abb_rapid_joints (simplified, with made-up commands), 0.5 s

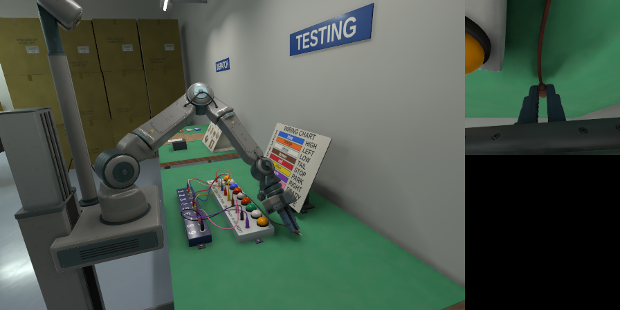R joints -24 56 -44 109 -9 9 78, 587 -207 37, 22 -59 -78, 93 36 -1, 10. Torso joints 487. Base. Camera 195 -852 514, 28 92 -28, 95 -30 -6
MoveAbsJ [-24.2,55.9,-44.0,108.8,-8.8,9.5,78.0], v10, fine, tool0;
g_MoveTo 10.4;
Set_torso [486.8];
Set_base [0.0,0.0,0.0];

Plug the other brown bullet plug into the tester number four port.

MoveAbsJ [-15.6,33.8,-31.4,107.8,-12.4,35.4,62.2], v300, fine, tool0;
g_MoveTo 0.4;
Set_base [-0.1,0.0,0.0];
